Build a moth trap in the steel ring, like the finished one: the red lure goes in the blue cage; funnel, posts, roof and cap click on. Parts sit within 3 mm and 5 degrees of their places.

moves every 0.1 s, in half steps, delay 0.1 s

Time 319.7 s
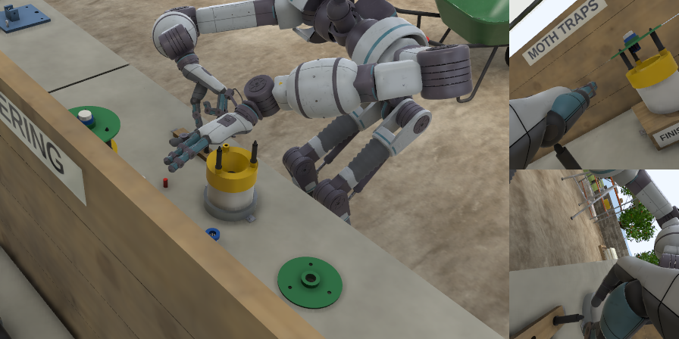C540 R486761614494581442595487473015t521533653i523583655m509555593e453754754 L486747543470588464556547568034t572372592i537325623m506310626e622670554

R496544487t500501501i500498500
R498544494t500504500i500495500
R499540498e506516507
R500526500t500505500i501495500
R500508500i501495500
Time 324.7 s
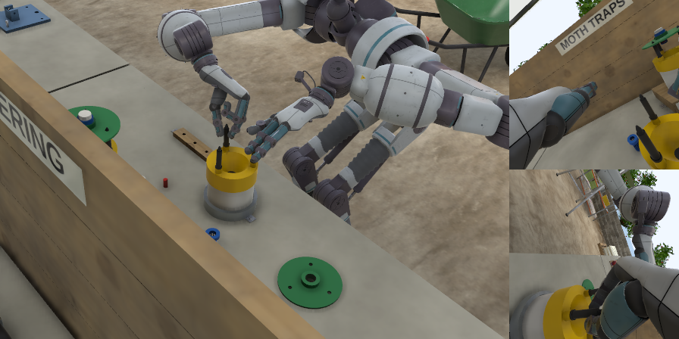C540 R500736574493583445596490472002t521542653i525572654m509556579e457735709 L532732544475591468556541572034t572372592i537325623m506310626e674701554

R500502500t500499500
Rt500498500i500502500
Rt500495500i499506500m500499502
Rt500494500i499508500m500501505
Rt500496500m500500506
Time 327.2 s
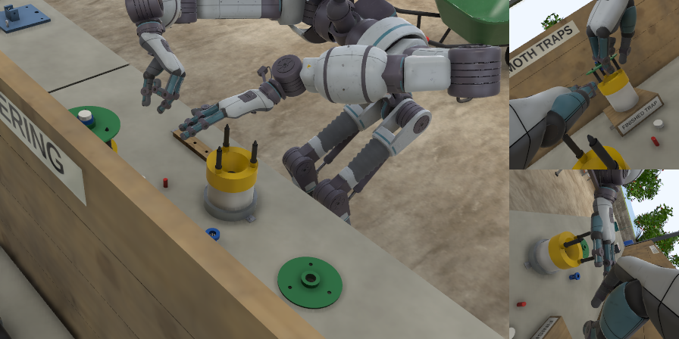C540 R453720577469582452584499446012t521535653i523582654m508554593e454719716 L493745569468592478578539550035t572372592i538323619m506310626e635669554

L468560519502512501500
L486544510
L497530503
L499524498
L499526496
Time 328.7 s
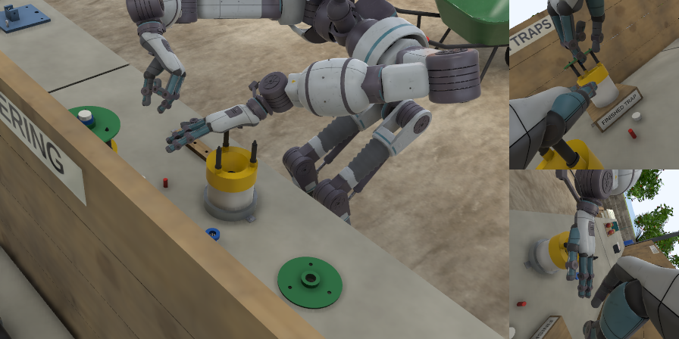C540 R453721577469582452584500446012t521535653i523582654m508554593e454719716 L489755572469593482581536546035t572372592i538323620m506310626e628672553

L518420483
L535426470
L535446463
L527462470
L514482482
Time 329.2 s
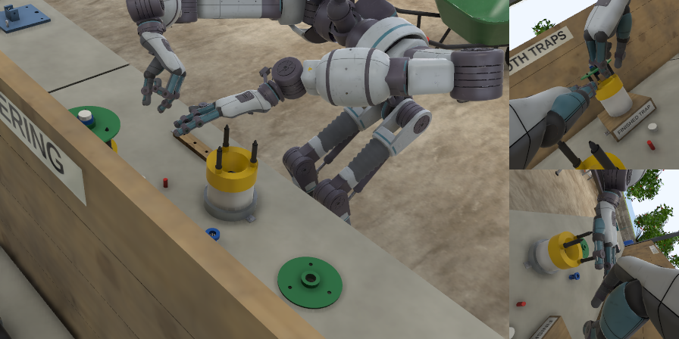C540 R454720577469582452584500446012t521535653i523582654m508554593e454719716 L496739565466592481580539546035t572372592i538323620m506310626e643671555

hold
hold
hold
L500500500
Lt512509505i497506507m499507507
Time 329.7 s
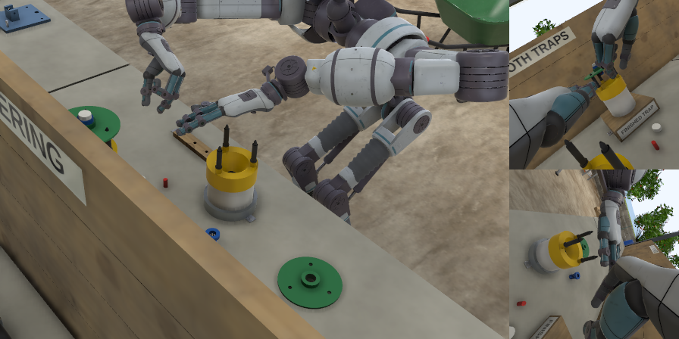C540 R453720577469582452584500446012t521535653i523582654m508554593e454719716 L496738564466592481580539546035t572372592i538323620m506310626e644671555

Lt528538525i492514515m499553529
Lt518574546i488532526m500611512
Lt477602555i489541526m502617465
Lt430603538i492531517m503574439
Lt432570514i496515506m502524456
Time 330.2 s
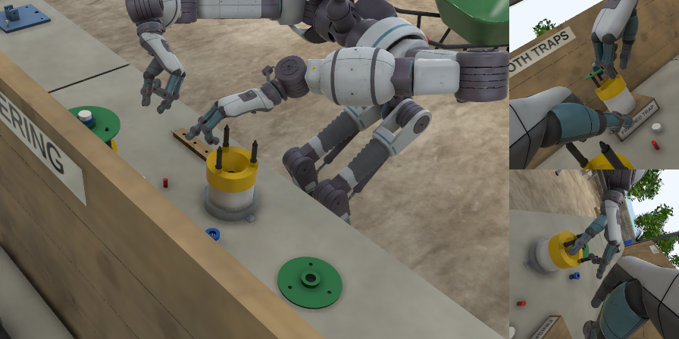C540 R453720577469582452584500446012t521535653i523582654m508554593e454719716 L496738564466592481580539546042t580461647i524362650m507435622e644671555

L500500500t457536499
Lt476518494m500501496
Lt482513494m500500498
Lt486508495
Lt492503498
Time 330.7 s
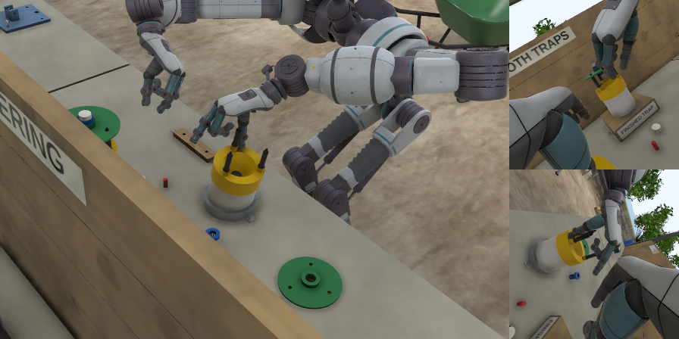C540 R453720577469582452584500446012t521535653i523582654m508554593e454719716 L496738565466592481580539546092t516520649i521370652m508445593e644670555

Lt500498501
Lt507494503
Lt508494503
Lt506495502
hold
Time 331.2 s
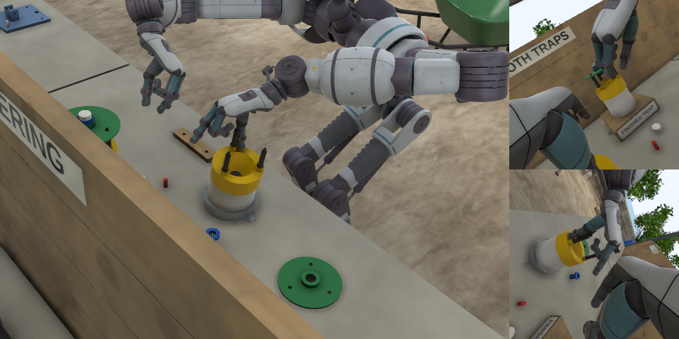C540 R453720577469582452584500446012t521535653i523582654m508554593e454719716 L496738565466592481580539546087t520516651i521370652m508445593e644671555

L501496498t501495502i500509502
L508470490498504499500t500493502i500512502
L514440482496510499500t500491501i500514501
L519412470491514498500t500490500i500511500
L522400461491518496500t500490500i500510500
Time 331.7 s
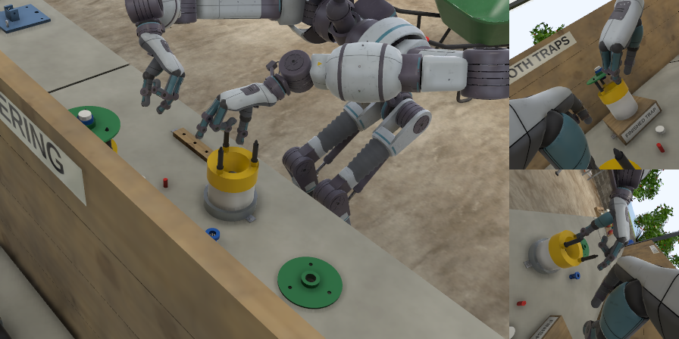C540 R453720577469582452584500446012t521535653i523582654m508554593e454719716 L498730562466592480582539541069t522505653i522385654m508445593e648670556

L520396453489520497500t500490500i500510500
L519398449489522497500t500489500i500511500
L519404441486524495500t500489500i500506500
L521408434486526495500t500489500i500506500
L525416427484528496500t500501500i500502500
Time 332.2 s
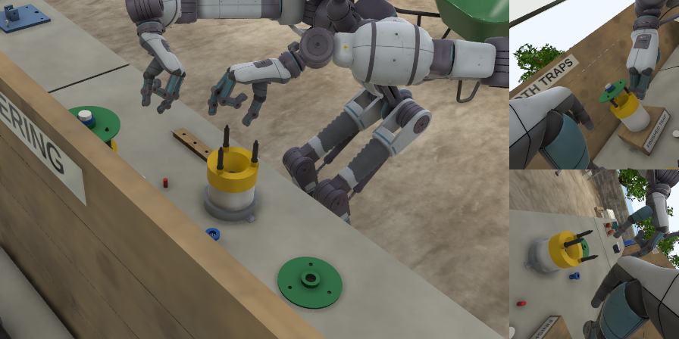C540 R453720577469582452584500446012t521535653i523582654m508554593e454719716 L504702547465591477590540517044t521487653i522400654m508445593e661666562

L531428419484530496500t500498500i500507500m500500498
L540454412484530494500i500502500m501500500
L548482410484530494500t500496500m500500501
L554516417484530494500t500495500m500500501
L558544424482530495500t500497500i500503500
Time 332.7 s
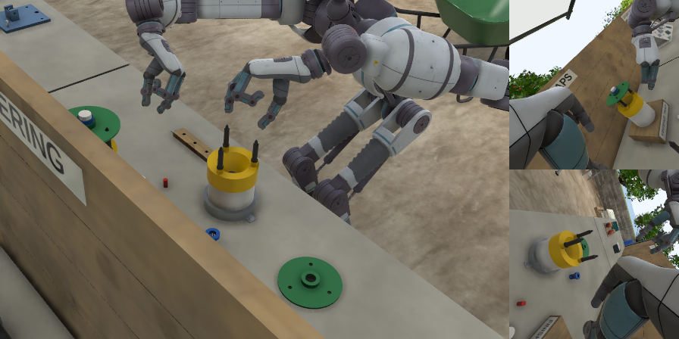C540 R453720577469582452584500446012t521535653i523582654m508554593e454719716 L514692525462589475592536487039t522484653i522403654m508445593e665682556

L559570436482532495500t500493499i501508499m500500496
L560584448482532495500t499500500i500499500m500501500
L557594459481532493500t499500500m500500501
L554596464481532493500t500502500
L552598471483532492500
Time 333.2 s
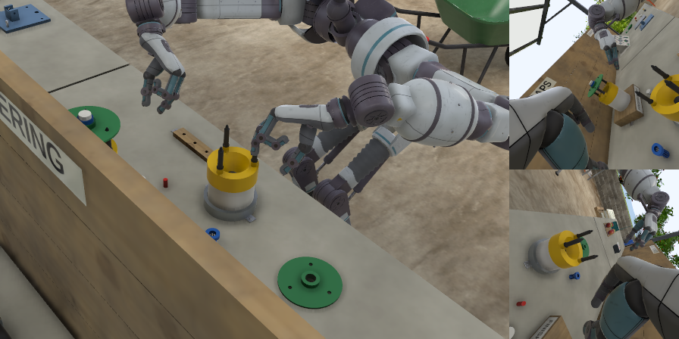C540 R453720577469582452584500446012t521535653i523582654m508554593e454719716 L529713512458586472585527456036t521481653i522403654m508446593e672705552

L553600473483532492500
L552602477484530494500
L550602480486530494500
L550604480486528494500
L550602480486526494500
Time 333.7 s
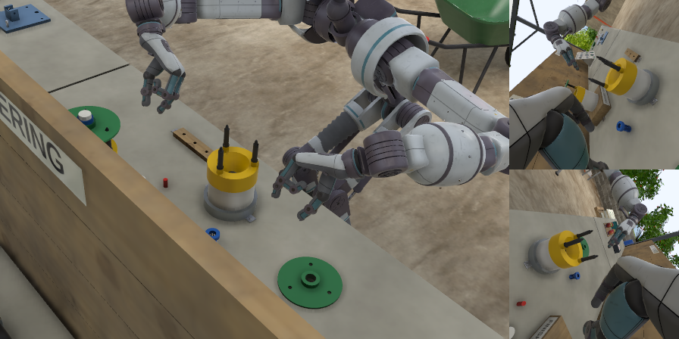C540 R453720577469582452584500446012t521535653i523582654m508554593e454719716 L543739506454584472570516431037t521482653i522403654m508445593e678721553

L551604482486524494500
L551602482488524493500
L552600479490522494500
L552594477490518494500
L547580476493514496500
